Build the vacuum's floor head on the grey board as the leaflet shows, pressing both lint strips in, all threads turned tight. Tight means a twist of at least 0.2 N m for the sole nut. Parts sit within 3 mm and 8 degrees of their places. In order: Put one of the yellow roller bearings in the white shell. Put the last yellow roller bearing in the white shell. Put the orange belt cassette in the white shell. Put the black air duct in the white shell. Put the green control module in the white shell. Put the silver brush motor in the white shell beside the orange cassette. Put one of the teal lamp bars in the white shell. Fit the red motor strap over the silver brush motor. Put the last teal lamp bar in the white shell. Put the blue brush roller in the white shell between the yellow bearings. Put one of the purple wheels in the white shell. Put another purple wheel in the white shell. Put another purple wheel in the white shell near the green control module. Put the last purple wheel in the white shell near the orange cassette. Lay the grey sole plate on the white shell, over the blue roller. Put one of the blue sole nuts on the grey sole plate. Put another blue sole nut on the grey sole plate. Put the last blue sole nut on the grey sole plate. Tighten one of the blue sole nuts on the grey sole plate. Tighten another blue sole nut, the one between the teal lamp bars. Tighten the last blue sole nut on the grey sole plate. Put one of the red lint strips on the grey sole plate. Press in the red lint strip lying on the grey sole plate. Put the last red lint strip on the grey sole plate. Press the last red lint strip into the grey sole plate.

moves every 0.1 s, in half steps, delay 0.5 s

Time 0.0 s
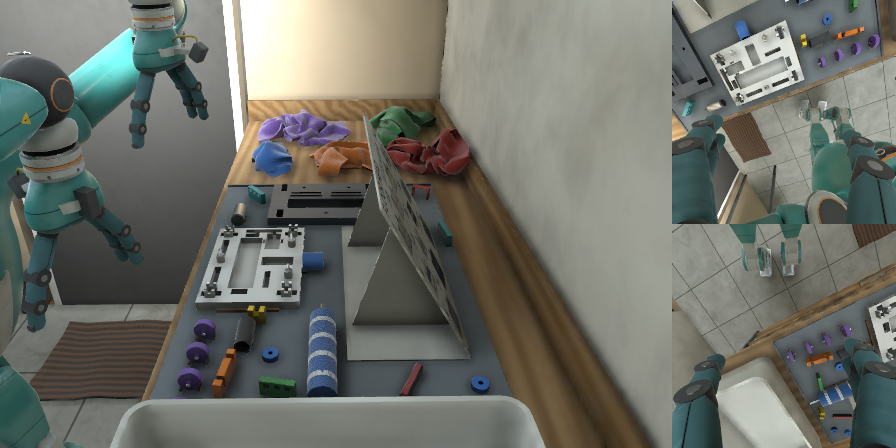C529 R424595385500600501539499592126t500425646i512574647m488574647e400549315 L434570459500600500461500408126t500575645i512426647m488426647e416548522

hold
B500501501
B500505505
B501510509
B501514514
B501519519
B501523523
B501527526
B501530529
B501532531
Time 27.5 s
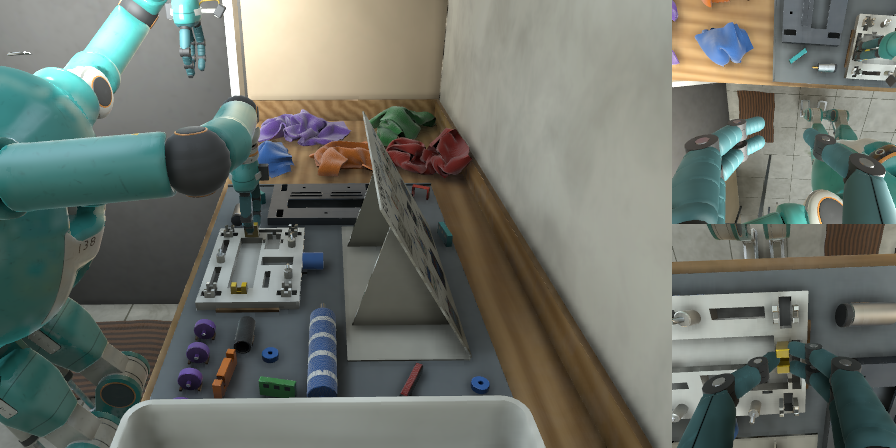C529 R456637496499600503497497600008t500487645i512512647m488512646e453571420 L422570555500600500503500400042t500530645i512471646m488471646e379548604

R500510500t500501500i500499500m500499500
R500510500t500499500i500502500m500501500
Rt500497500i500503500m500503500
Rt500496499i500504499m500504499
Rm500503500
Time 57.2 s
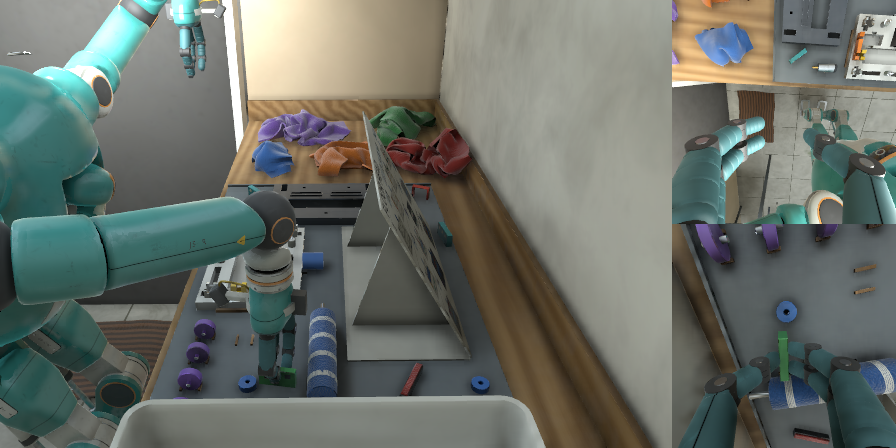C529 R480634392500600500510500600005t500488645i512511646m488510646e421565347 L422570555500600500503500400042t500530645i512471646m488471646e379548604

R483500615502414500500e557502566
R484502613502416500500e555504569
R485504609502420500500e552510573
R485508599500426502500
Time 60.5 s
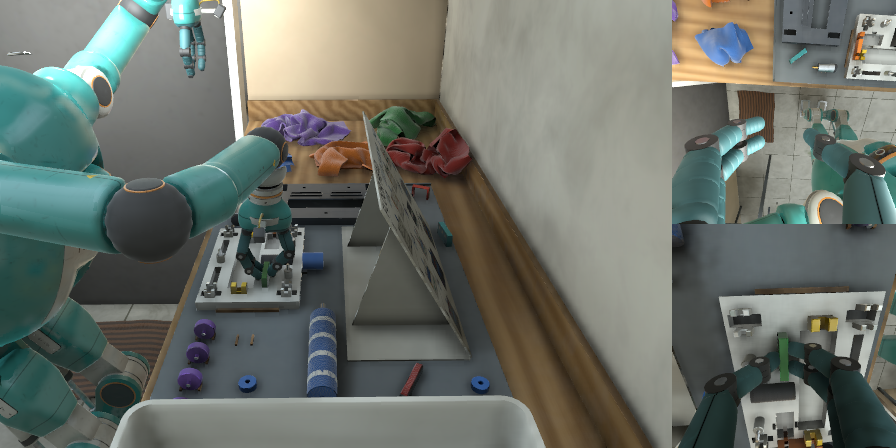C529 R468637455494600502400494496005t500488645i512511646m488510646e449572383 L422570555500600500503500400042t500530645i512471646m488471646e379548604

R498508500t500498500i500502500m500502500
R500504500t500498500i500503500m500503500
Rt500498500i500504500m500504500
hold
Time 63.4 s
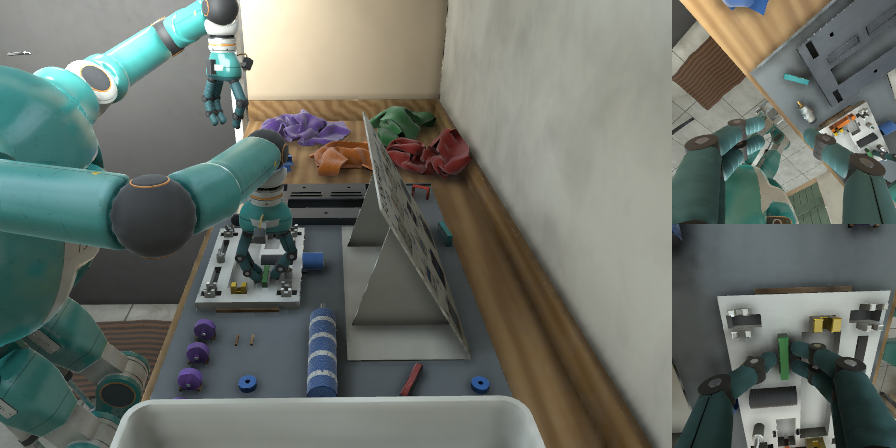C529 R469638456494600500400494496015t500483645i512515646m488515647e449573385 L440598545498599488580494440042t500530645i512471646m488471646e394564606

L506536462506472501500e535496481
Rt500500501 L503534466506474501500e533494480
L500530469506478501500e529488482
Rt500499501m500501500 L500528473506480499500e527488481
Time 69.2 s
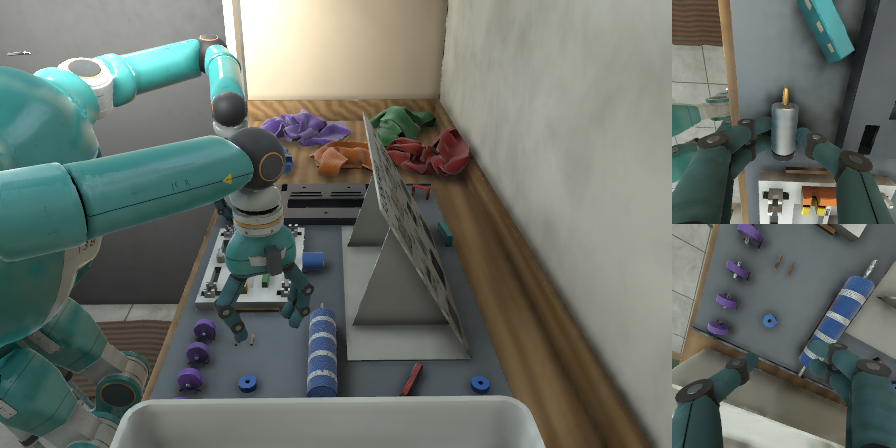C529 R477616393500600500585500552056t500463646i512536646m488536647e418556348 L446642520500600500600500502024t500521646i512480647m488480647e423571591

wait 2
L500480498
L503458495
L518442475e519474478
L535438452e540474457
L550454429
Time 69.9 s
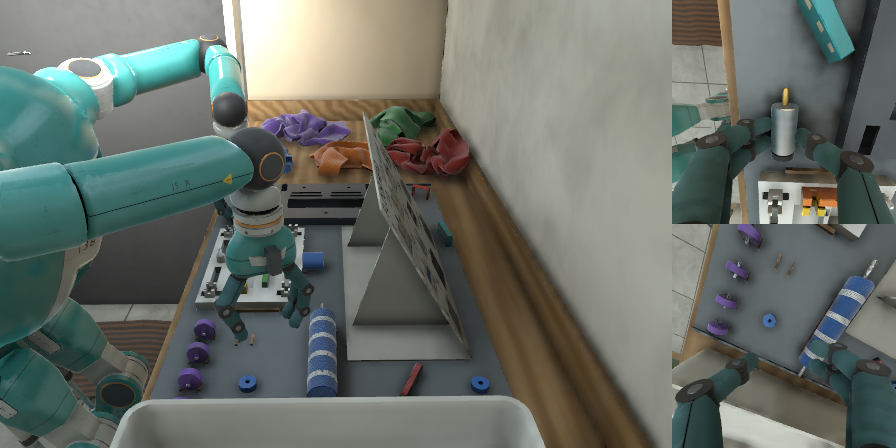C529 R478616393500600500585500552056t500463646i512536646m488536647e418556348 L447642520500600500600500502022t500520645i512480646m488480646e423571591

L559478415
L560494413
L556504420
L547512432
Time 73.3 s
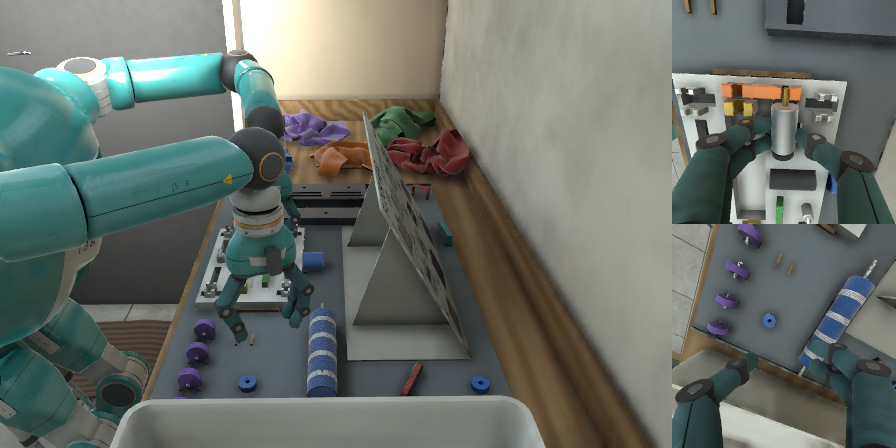C529 R478616393500600500585500552056t500463646i512536646m488536647e418556347 L469639489500600502600499502022t500520645i512480646m488481646e446574559

L499498506478500499500
L500502502
hold
hold
hold
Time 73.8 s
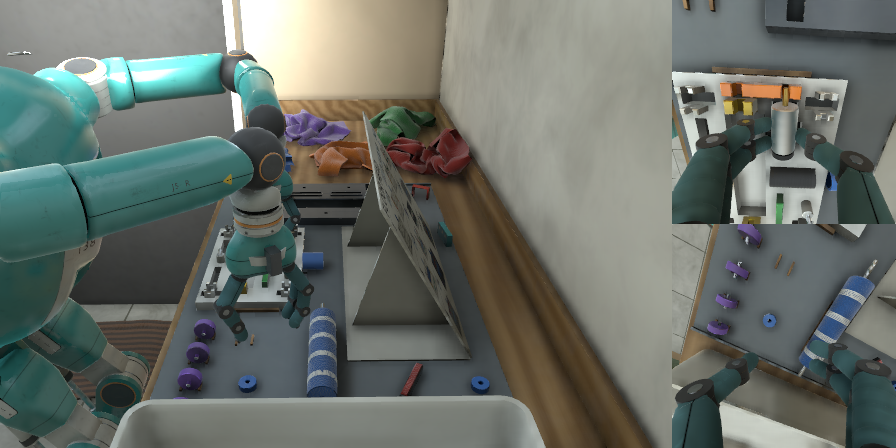C529 R478616393500600500585500552056t500463646i512536646m488536647e418556348 L469639489500600497600500502022t500520645i512480646m488481646e445575562

hold
Lt500494498i500505499m500505499
L500504500t500499500i500501500m500501500
Lt500501500i500498500m500498500
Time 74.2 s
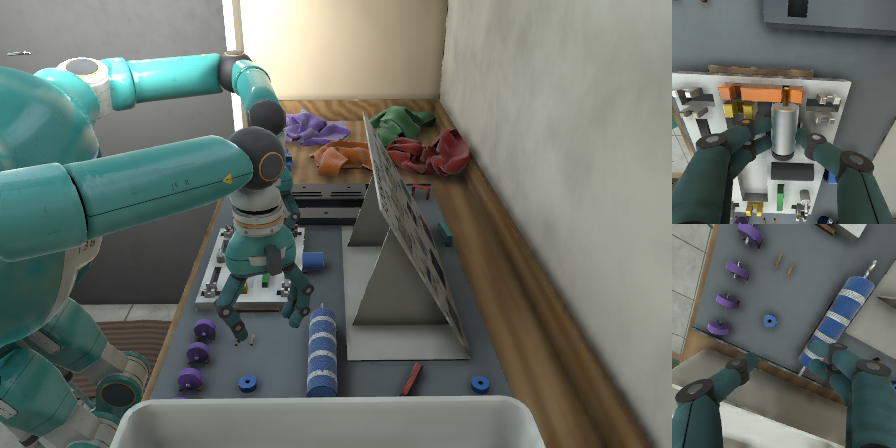C529 R477616393500600500585500552056t500463646i512536646m488536647e418556347 L469639489501599487600500502022t500520645i512480646m488481646e442576567

Lt500502500i500497500m500497500
Lt500503500i500495501m500496500
L500502500t500503500i500496501
L500498500i500495501
L500494500i500494501
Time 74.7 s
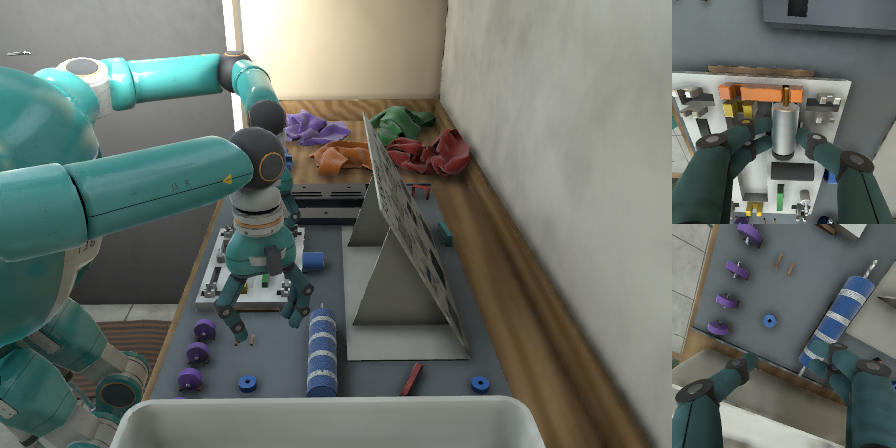C529 R477616393500600500585500552056t500463646i512536646m488536647e418556347 L469639489501599487600500502023t500521646i512480646m488480646e442576567

L500488500
L500484500t500501500i500499500
L500488500m500499500
Lt500501500i500501500
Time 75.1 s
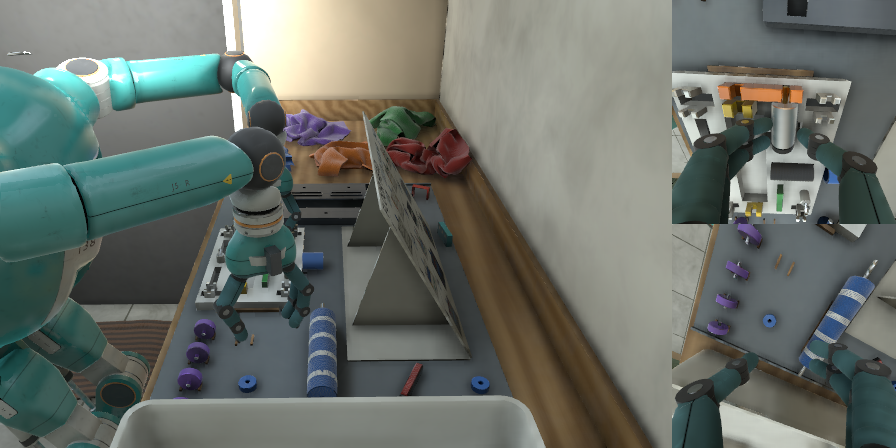C529 R478616393500600500585500552056t500463646i512536646m488536647e418556347 L469639489501599487600500502028t500524646i512480645m488477646e442576567

Lt500501500
hold
L500498500t500496500i500503500m500504500
L499480504t500497499i500501500m500502500
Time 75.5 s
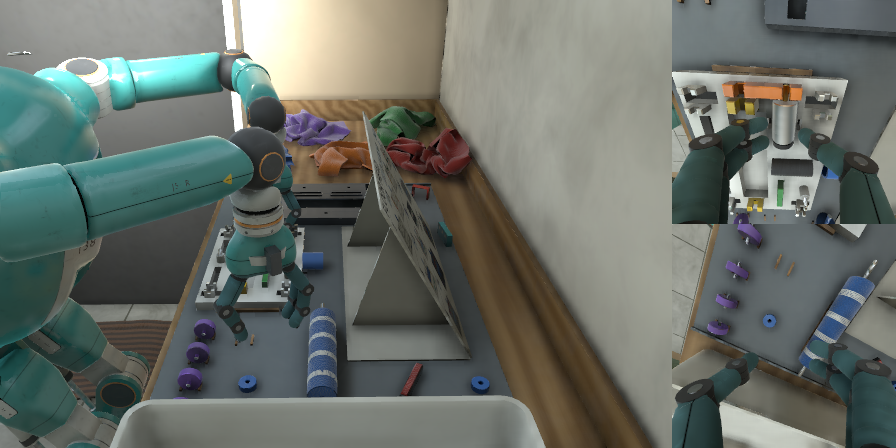C529 R478616393500600500585500552056t500463646i512536646m488536647e418556348 L469637489501599487600499502032t500524646i512474646m488476646e442575567

L497460514500494500500t500493498i500504499m500505499
L488458546502482500500t500499500i500501500m500501500
L478466583506472501500t500495499i500504499m500504499
L473478605508466502500t500501501i500501501m500500501
L470490610507464504500t500498500i500502500m500502500
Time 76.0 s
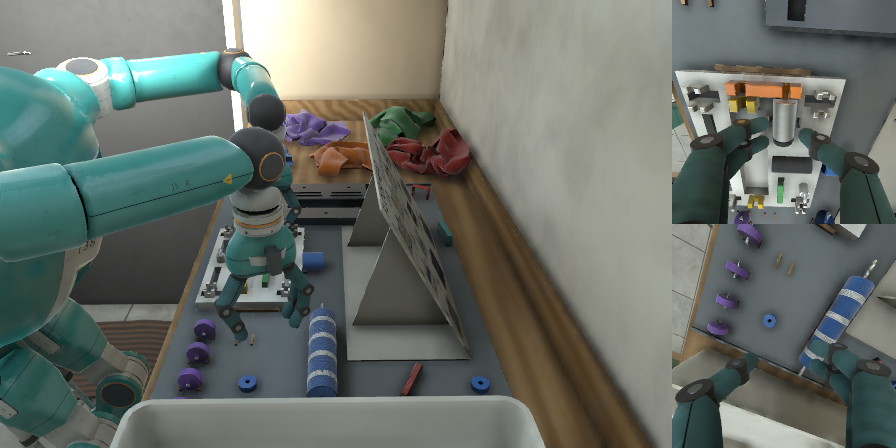C529 R478616393500600500585500552056t500463646i512536646m488536647e418556347 L468636489501599487600500502030t500524646i512476646m488477647e442575567

L470498612507462504500t500502501i500500501m500499501e427472574
L472500613507462504500
L472504611507464504500m500499500
L474508601507468506500
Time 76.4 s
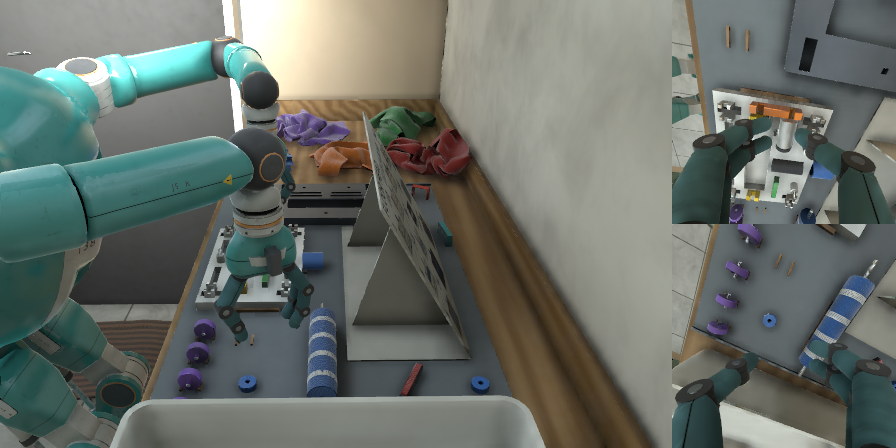C529 R478616393500600500585500552056t500463646i512536646m488536647e418556347 L465627502503599490599499517023t500519644i512479646m488480646e437570576

L478512585505472505500t500501500
L483518568505476503500
L489524543503484503500
L496528520
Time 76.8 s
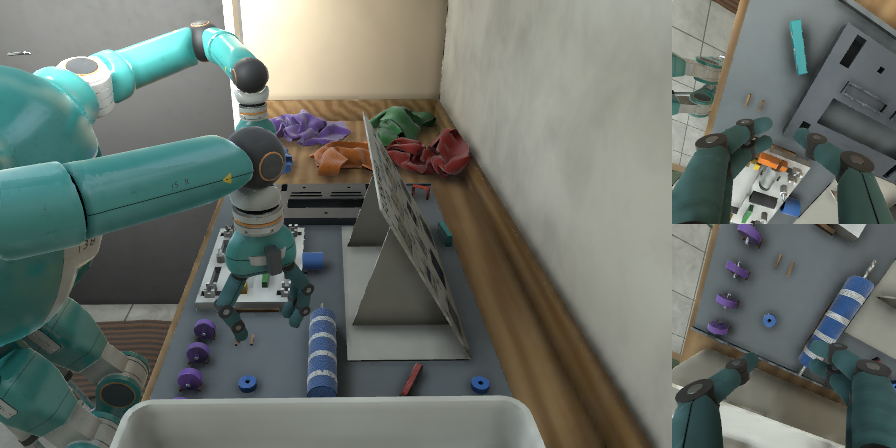C529 R477616393500600500585500552056t500463646i512536646m488536647e418555348 L458627527503600496590500545024t500521645i512479647m488480647e420564592

L501520506502498500500
L500510502
L498504500
hold
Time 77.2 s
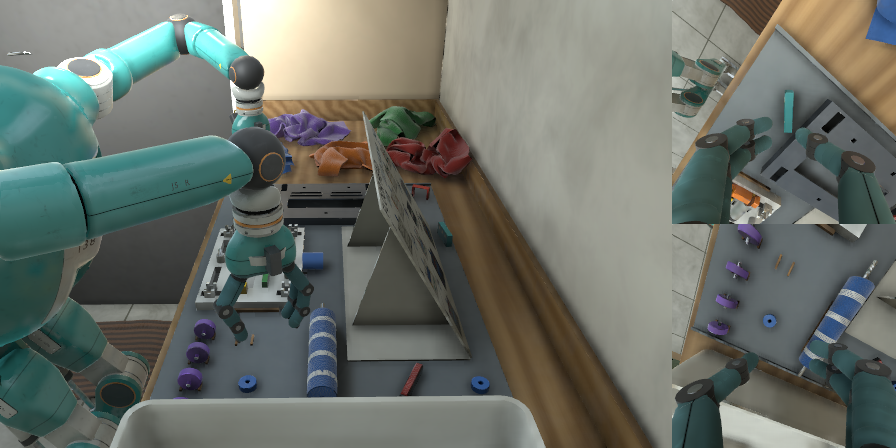C529 R477616393500600500585500552056t500463646i512536646m488536647e418555348 L453630545500600499579500561025t500521645i512479647m488479647e405561601

hold
hold
L502514500
L502530502
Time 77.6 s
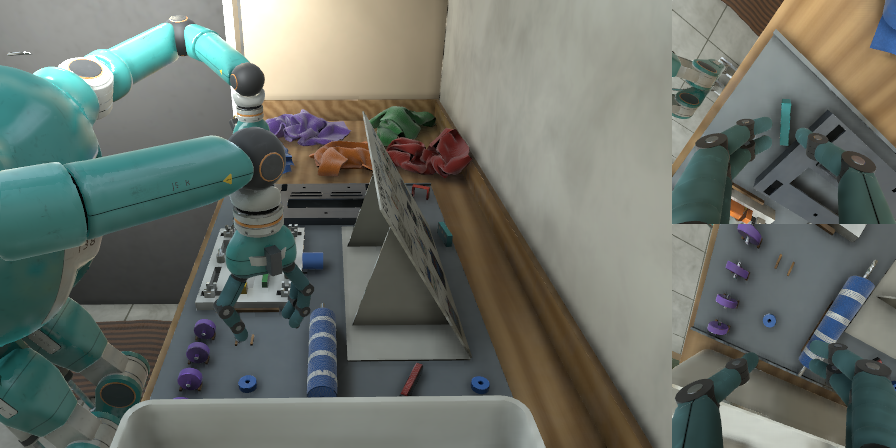C529 R478616393500600500585500552056t500463646i512536646m488536647e418555348 L453634546500600500578500563025t500522645i512479647m488479647e404562602

L502532502
L502524500
L500514500
hold
hold
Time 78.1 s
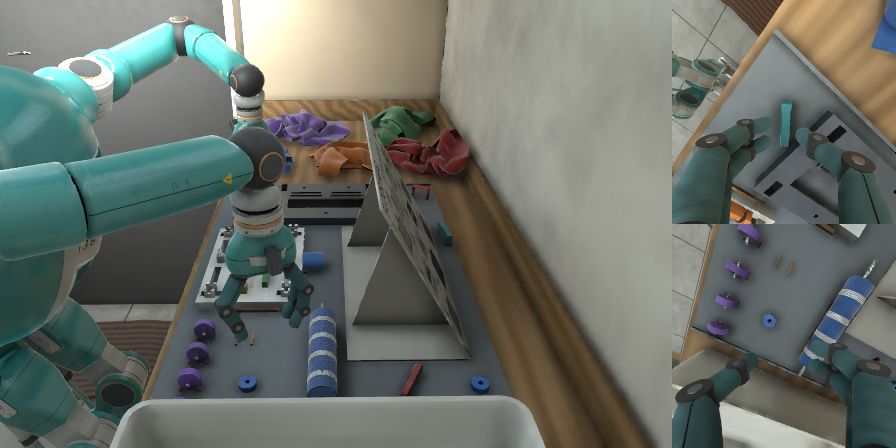C529 R478616393500600500585500552056t500463646i512536646m488536647e418555348 L453635546500600500578500563025t500522645i512479647m488479647e404563602

hold
Lt500495500i500505500m500505500
hold
Lt500495500i500506500m500505500
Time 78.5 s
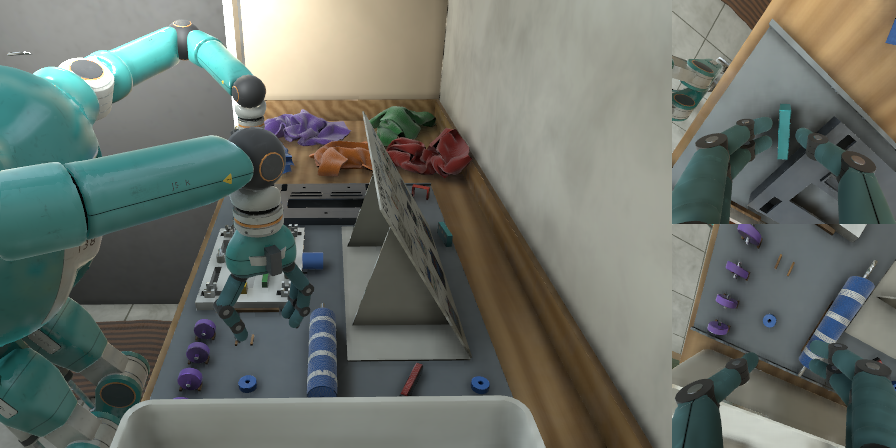C529 R478616393500600500585500552056t500463646i512536646m488536647e418555348 L453640546500600500578500563025t500522645i512479647m488479647e405565602

Lt500495500i500506500m500505500
Lt500495500i500506500m500505500
Lt500495500i500506500m500505500
Lt500501500i500501500m500505500
Lt500497499i500503499m500502499
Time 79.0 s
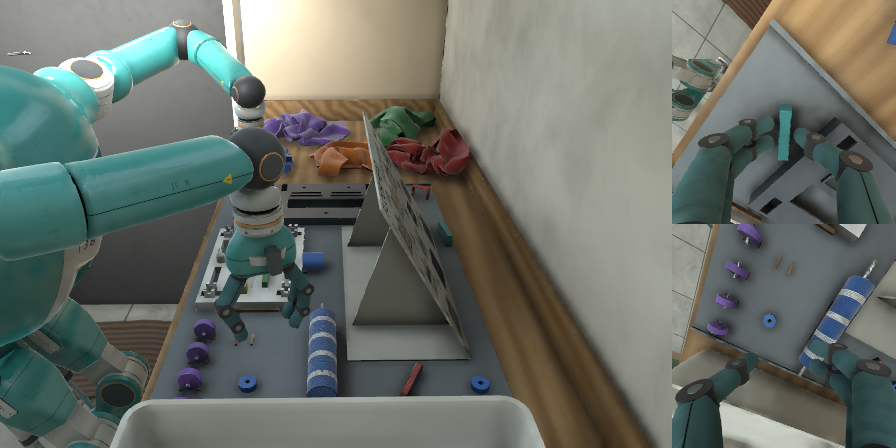C529 R478616393500600500585500552056t500463646i512536646m488536647e418555348 L453640546500600500578500563019t500518645i512482647m488482647e405565602

Lt500492496i500507497m500505497
Lt500486494i500510496m500507496
Lt500486494m500509496
Li500510496
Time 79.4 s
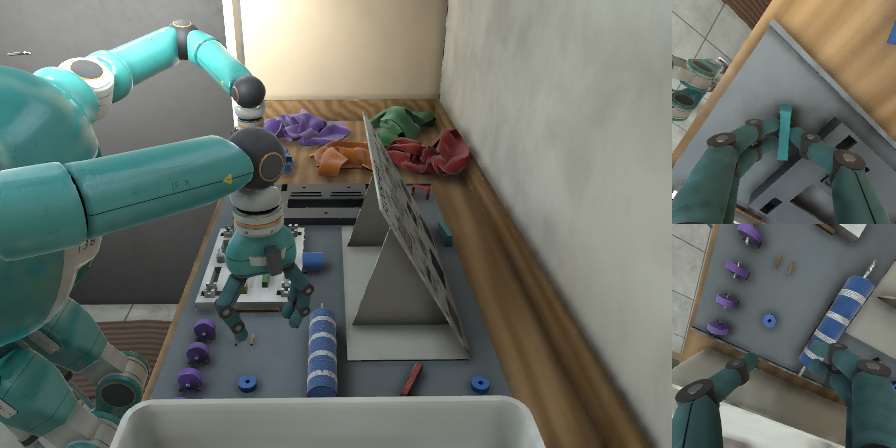C529 R478616393500600500585500552056t500463646i512536646m488536647e418555348 L453640546500600500578500563010t500514646i512488647m488487647e405565602

Lt500488495
hold
hold
L500480498500502500500
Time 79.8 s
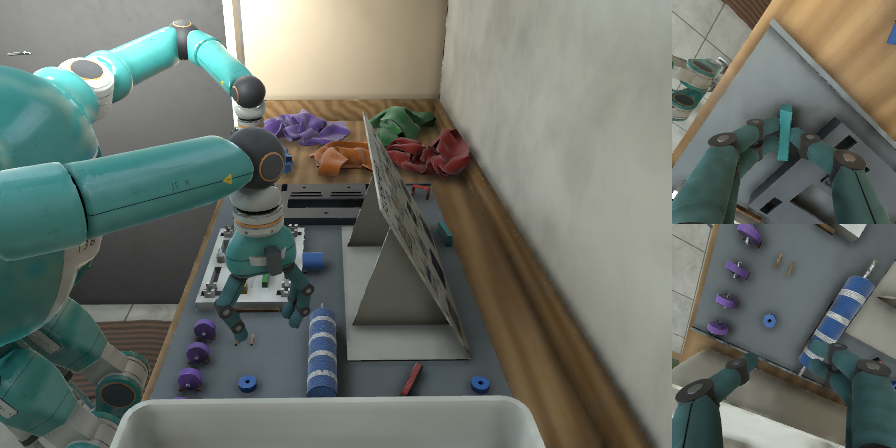C529 R478616393500600500585500552056t500463646i512536646m488536647e418555348 L453640546500600500578500563008t500513645i512489647m488488646e405565602

L500458492500504500500
L497446469500512500500
L490444441500520500500e533486479
L486456413500526500500e559494466
L485474399500530500500e576508449
L482492392500532502500e585516437
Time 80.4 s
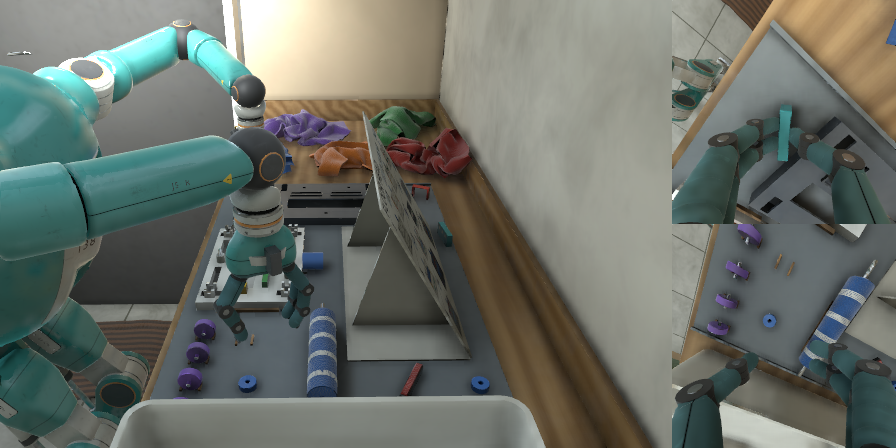C529 R478616393500600500585500552056t500463646i512536646m488536647e418555348 L453639546500600500578500562007t500513645i512489647m488488646e405564602

L483492388500532500500e585512428
L483498390500532500500e584514416
L483502390500532500500e577512410
L484506396500530502500e566514410
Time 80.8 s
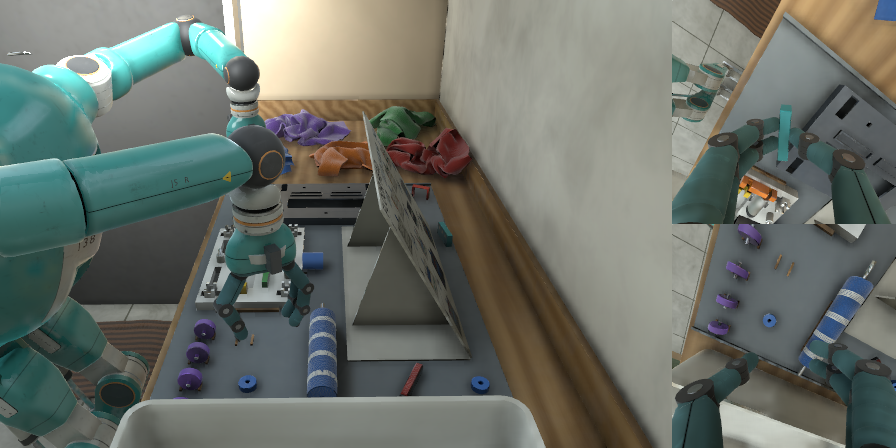C529 R478616393500600500585500552056t500463646i512536646m488536647e418555348 L451627534501600500586499551007t500513645i512489647m488488646e412562598

L488506405498528500500e552508411
L488516422498524500500
L491516437498518500500
L494524462500512500500
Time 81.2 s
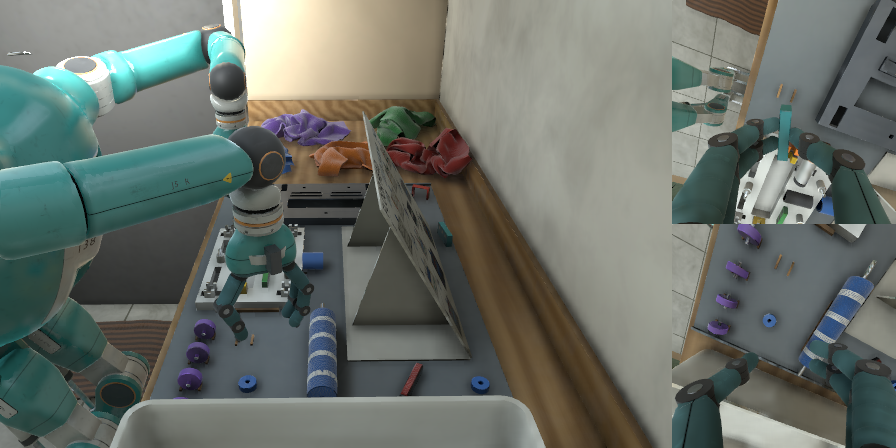C529 R478616393500600500585500552056t500463646i512536646m488536647e418556348 L448626510500600501596499529007t500513645i512489647m488488646e431565582

L498526483500506500500
L497522495
L500516500
L500510500
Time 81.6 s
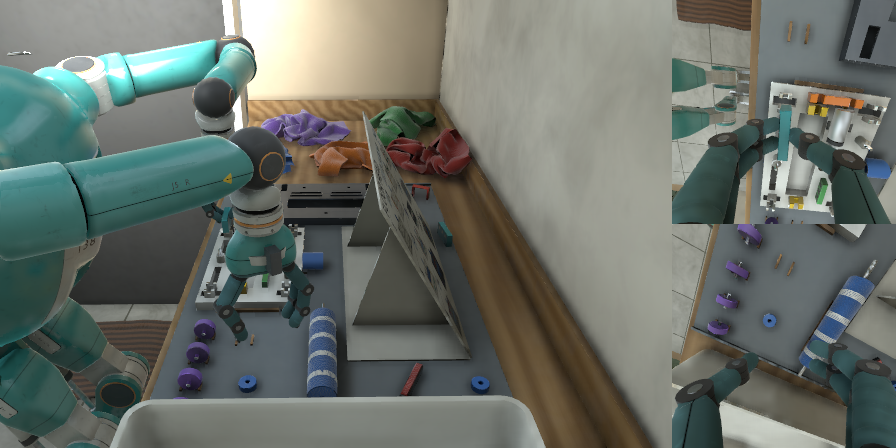C529 R478616393500600500585500552056t500463646i512536646m488536647e418555348 L446628489500600501600500508007t500513645i512489647m488488646e444567564

L500506500
L500504500
hold
hold
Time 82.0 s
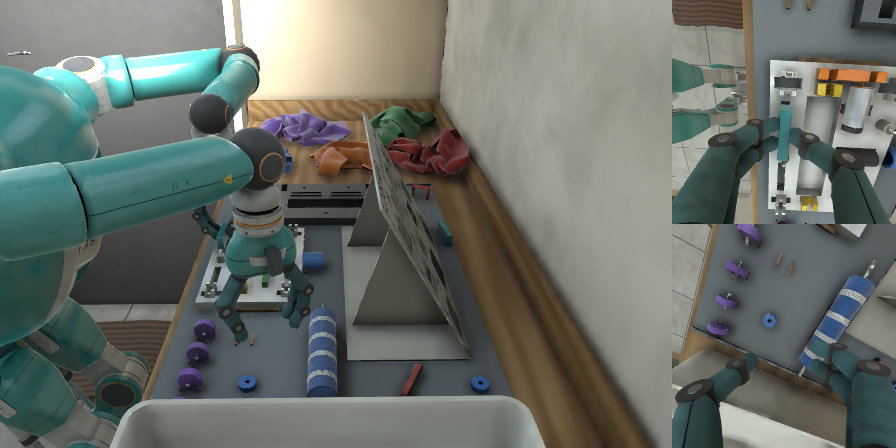C529 R478616393500600500585500552056t500463646i512536646m488536647e418555348 L445633483500600501600500502007t500513645i512489647m488488646e446571558

hold
hold
L500500502495500497500i500511495
L500502502491498496500
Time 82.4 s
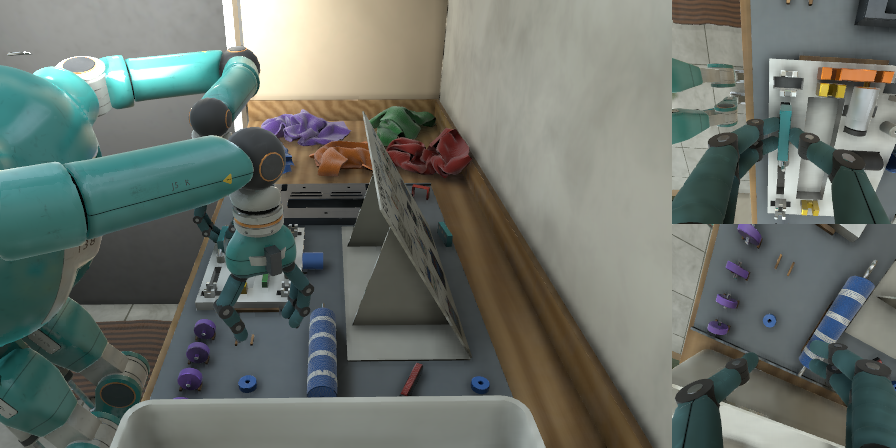C529 R478616393500600500585500552056t500463646i512536646m488536647e418555348 L445635483500600501600500502007t500513645i512489647m488488646e446572558

L500504502492496498500
L500506502
L500506502498500500500
L499504504
L500504502502500500500
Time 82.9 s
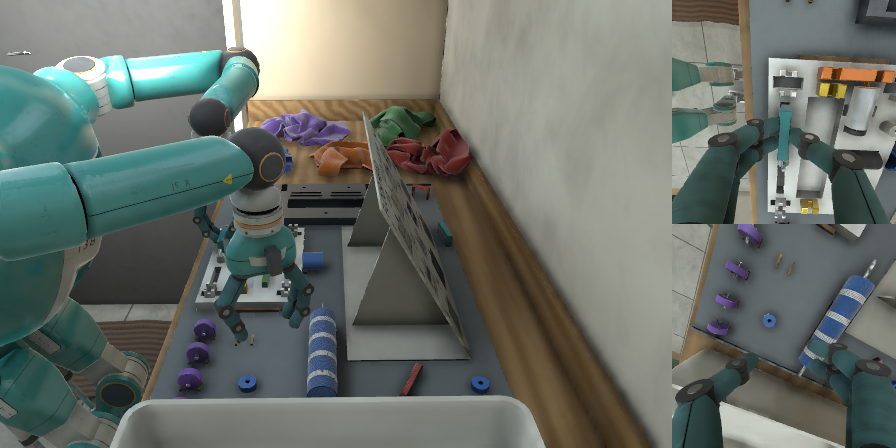C529 R478616393500600500585500552056t500463646i512536646m488536647e418555348 L445635483501600498600499502007t500513645i512489647m488488646e446572559

L500504500504500501500
L500506498510500500500
L501508496512500501500
L501506496508500500500
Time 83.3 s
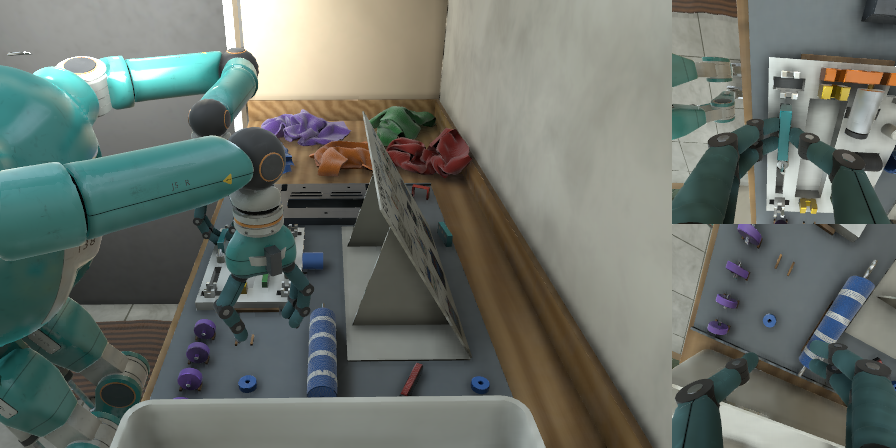C529 R478616393500600500585500552056t500463646i512536646m488536647e418555348 L445636484502600495600498504007t500513645i512489647m488488646e445574561

hold
hold
L500506500t500491497i500508497m500506498
L500510500t500497499i500503499m500502499
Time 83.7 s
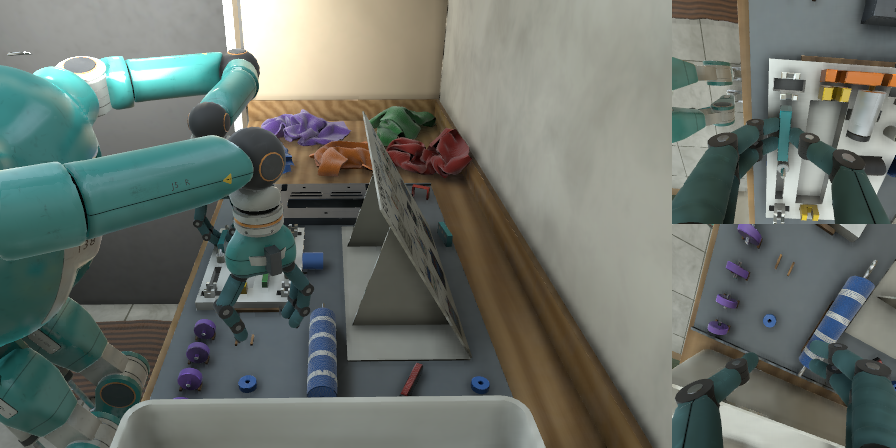C529 R477616393500600500585500552056t500463646i512536646m488536647e418555348 L445637484502600500600498504007t500513645i512489647m488488646e446574559

L500510500t500501500i500499500m500499500
Lt500502500i500498500m500498500
Lt500503500i500497500m500497500
Li500497500m500497500
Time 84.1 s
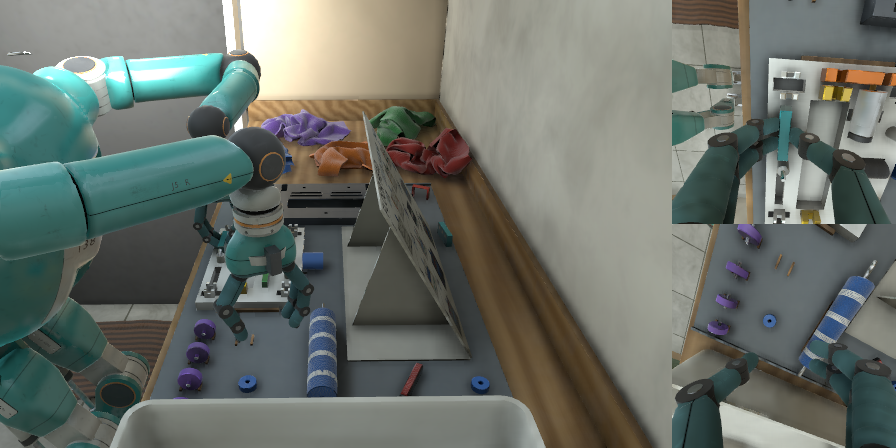C529 R477616393500600500585500552056t500463646i512536646m488536647e418555348 L445638483502600502600498504007t500513645i512489647m488488646e447574557

Lt500502500i500497500
Li500497500
L500498500t500502499i500498500
L500480500i500499500
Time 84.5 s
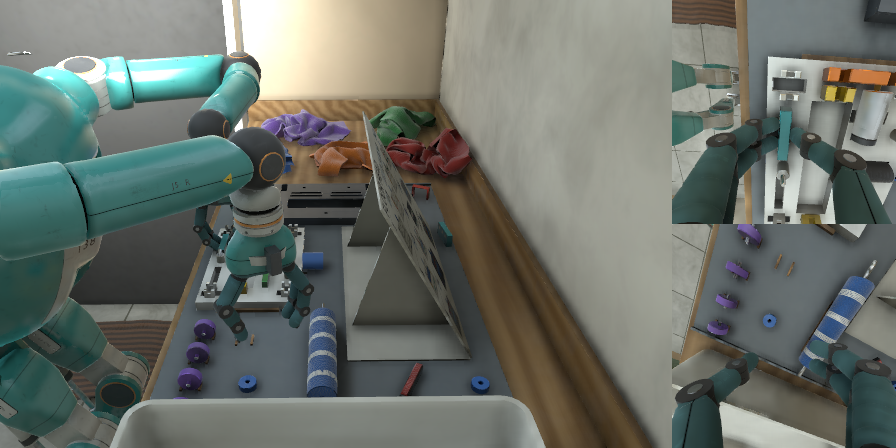C529 R478616393500600500585500552056t500463646i512536646m488536647e418555348 L445639483502600502600498504011t500515646i512487647m488486646e447575557

L500460500t500501500i500499500
L500448500
L500444500m500499500
L502450500
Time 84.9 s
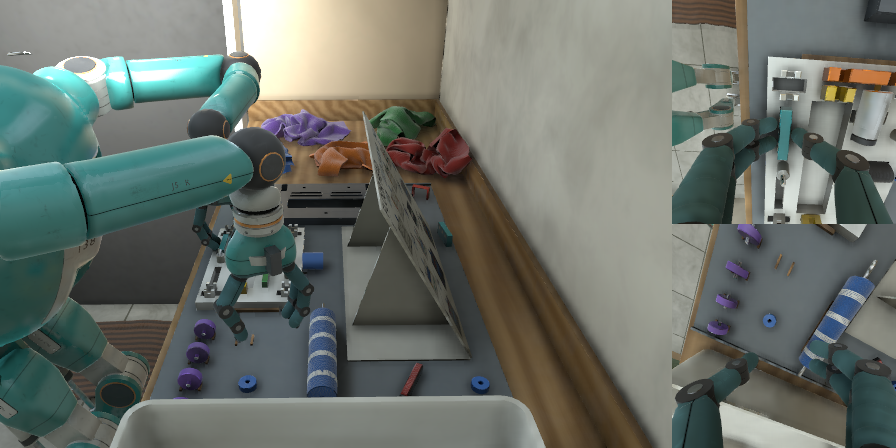C529 R478616393500600500585500552056t500463646i512536646m488536647e418555348 L445639483502600502600498504016t500517645i512484647m488484646e447575557

L500464500
L500482500
hold
hold
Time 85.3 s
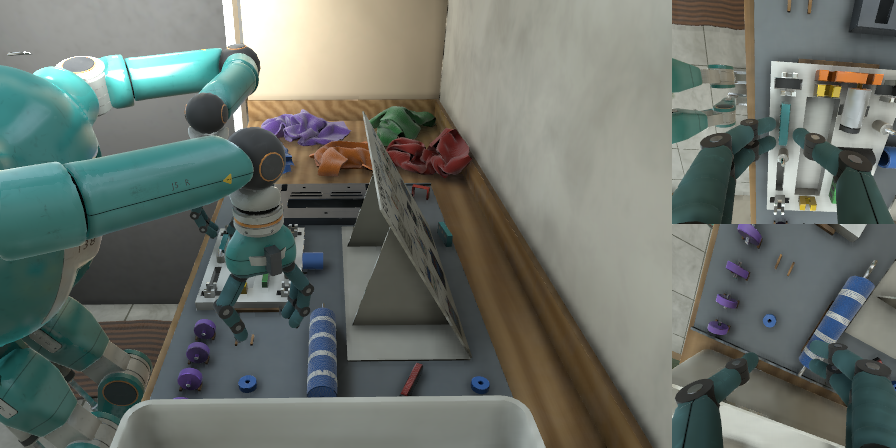C529 R478616393500600500585500552056t500463646i512536646m488536647e418555348 L445630483502600502600498504018t500518645i512483647m488484646e446571557

B500501497
B501506489
L500500500 B502512477
B504518465
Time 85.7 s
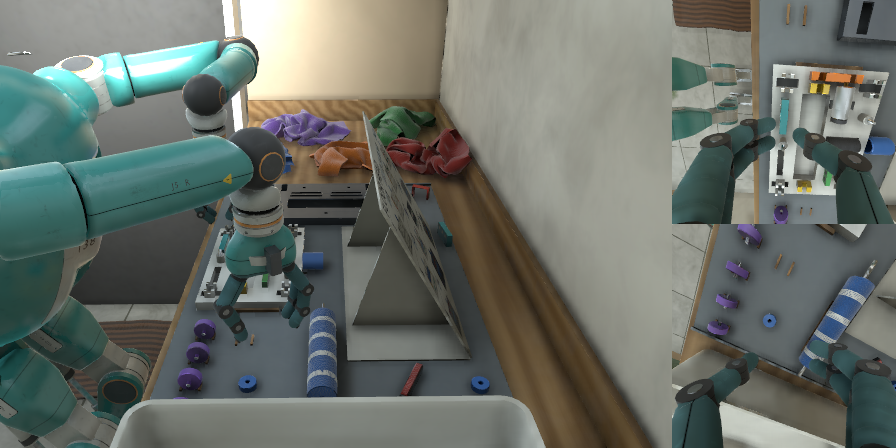C529 R478616393500600500585500552056t500463646i512536646m488536647e418555348 L445624483502600502600498504018t500518645i512483647m488483646e446566557

B505523455
B506528446
B507531440
B508533436
B508534433
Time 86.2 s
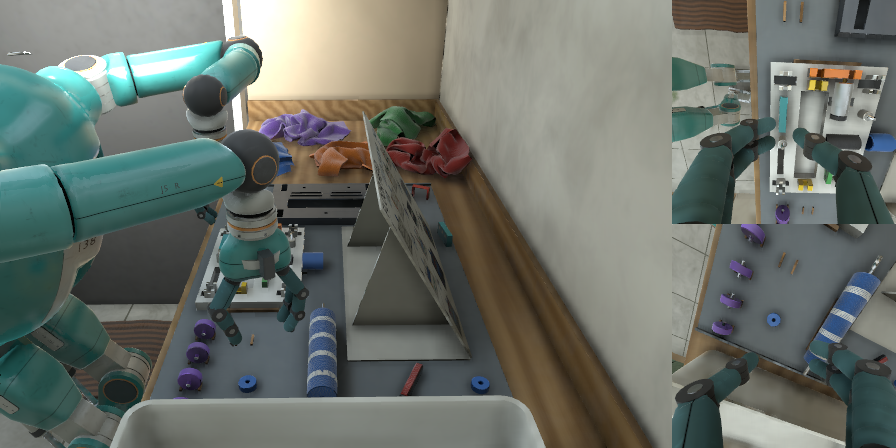C529 R475616391500600500587500549056t500463646i512536646m488536647e414555348 L445624482502600503600498500018t500518645i512483647m488483646e449566556

B508534433
B508532436
B507529442
B506526448
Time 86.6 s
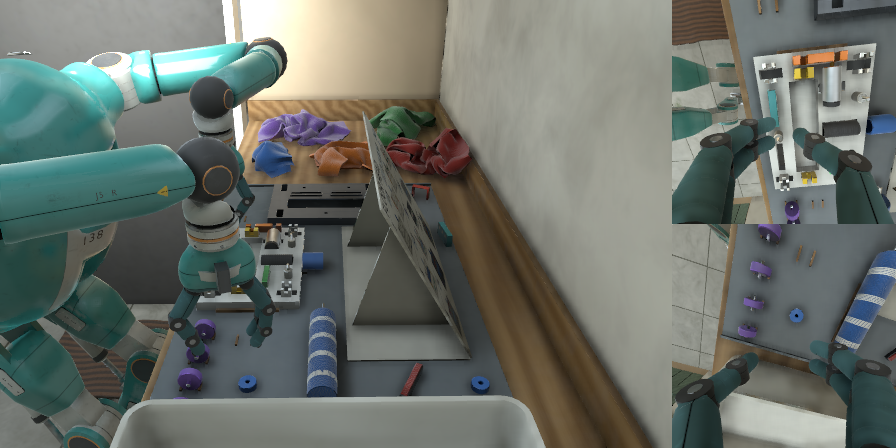C529 R464616384500600500594500535056t500463646i512536646m488536647e397555351 L449624479502600502599498484018t500518645i512483647m488483646e465566551

B504522457
B503517467
B502511479
B501505491
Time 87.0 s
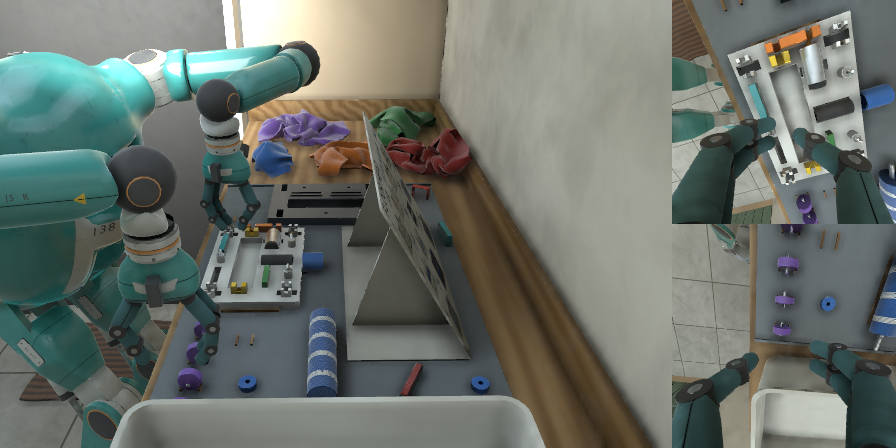C529 R448616378500600499599500515056t500463646i512536646m488536647e376555359 L453624474502600502594498465018t500518645i512483647m488483646e482566541

hold
hold
hold
hold
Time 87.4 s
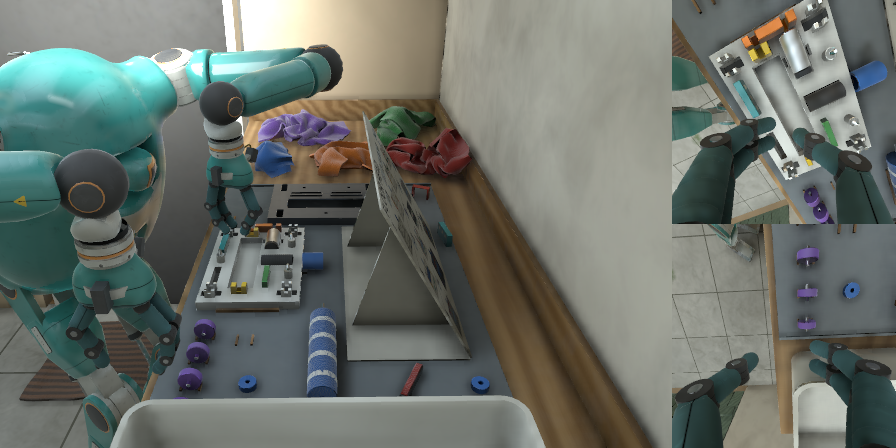C529 R437616376500600499600500502056t500463646i512536646m488536647e363555367 L455624470503600501588498452018t500518645i512483647m488483646e493566533

hold
L507490508t500508500i500492500m500492500
L519482518t500516500i500484500m500483500
L543490540500498500500t500516500i500483500m500483500
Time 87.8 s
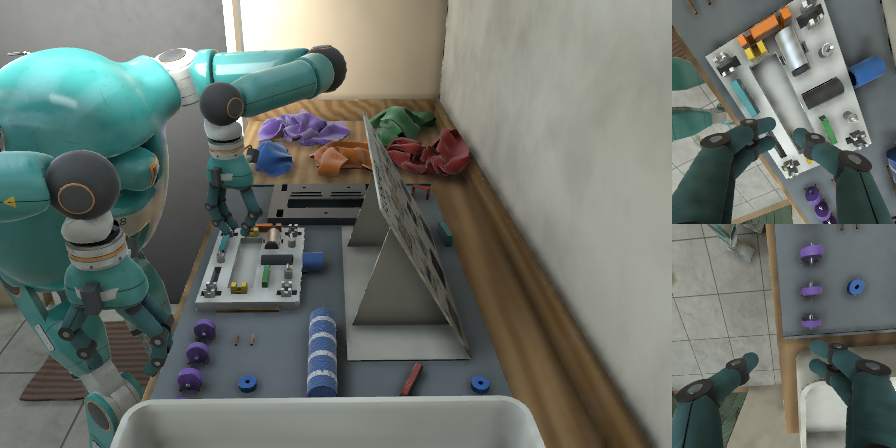C529 R436616375500600500600500500056t500463646i512536646m488536647e361555368 L455624470503600501587498451018t500518645i512483647m488483646e494566532

L566504563t500511500
L580510577500496502500
L583512579
L583512581500498500500
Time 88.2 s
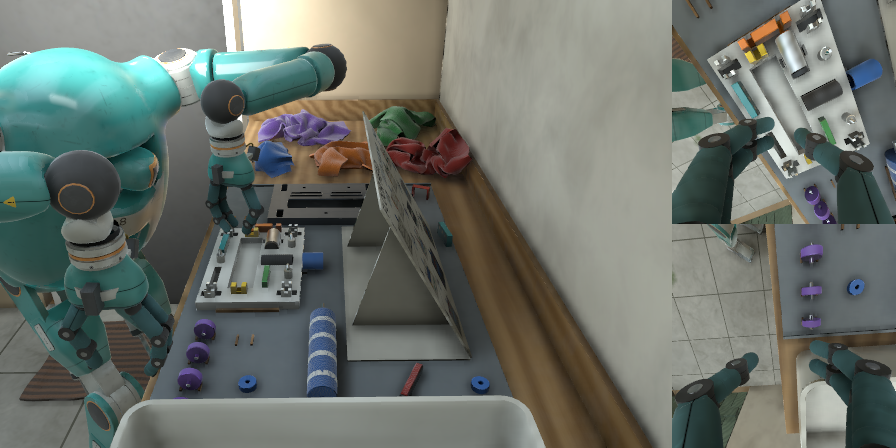C529 R436616375500600500600500500056t500463646i512536646m488536647e361555368 L456622471503600501587498451026t500522645i512479647m488480646e494566533

L583512581500498500500e476488609
L585512580500496500500
L585512580500496500500
L586512578
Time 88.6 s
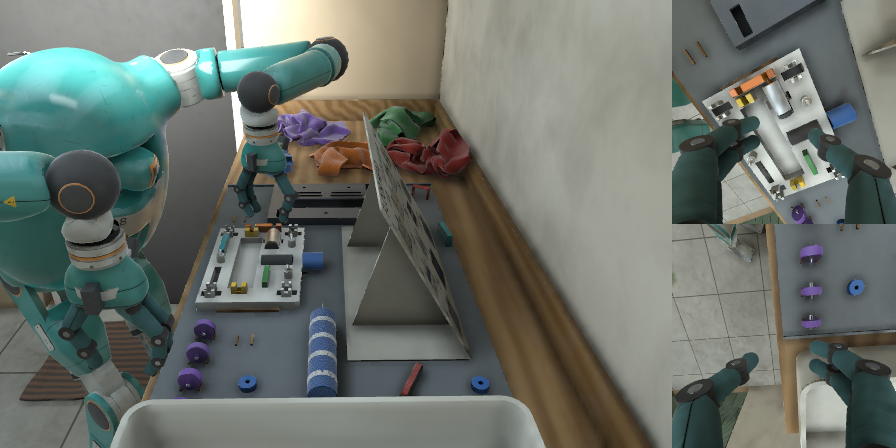C529 R436616376500600500600500500056t500463646i512536646m488536647e361555368 L470623485502600501588499453053t500536645i512465647m488465646e496566552

L587510578500496498500
L590508575
L593508571500498500500
L598506568500496500500
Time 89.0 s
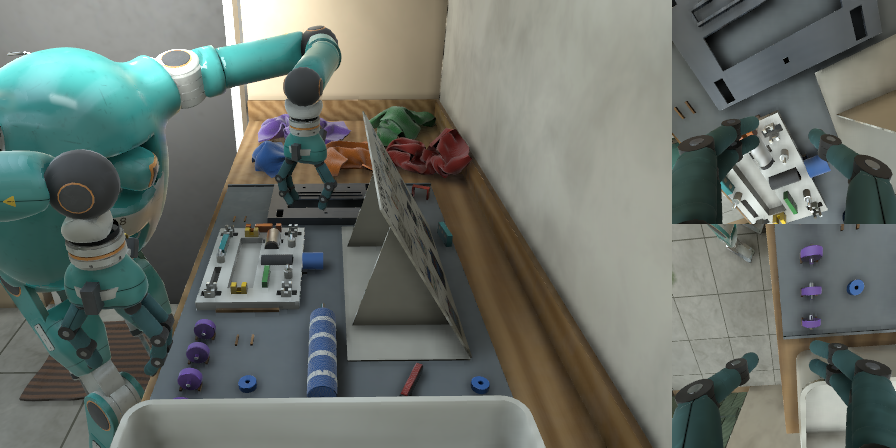C529 R436616375500600500600500500056t500463646i512536646m488536647e361555368 L488626504501600501589499455054t500536645i512465647m488465646e490564576

L598504566
L601502561500498498500
L602502557500496498500e506502489
L599502552
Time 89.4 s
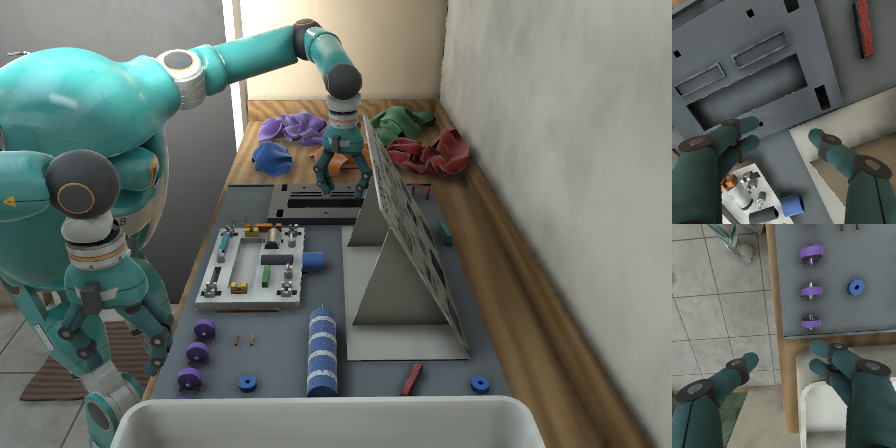C529 R436616375500600500600500500056t500463646i512536646m488536647e361555368 L508628521501600501590500457054t500536645i512465647m488465646e483563591

L594502549500498498500
L581506542500498498500
L567508533500498498500
L545514520
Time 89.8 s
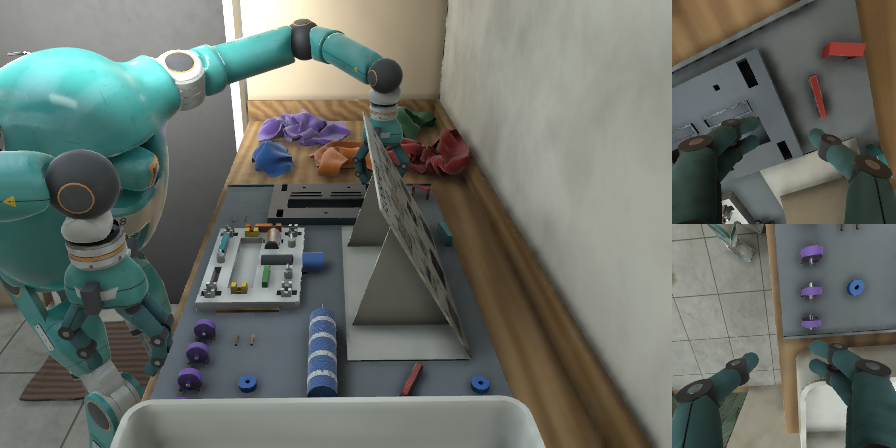C529 R436616375500600500600500500056t500463646i512536646m488536647e361555368 L529629536500600500591500459054t500536645i512465647m488465646e481563594

L523518509
L509516504
L502510500
L500504500
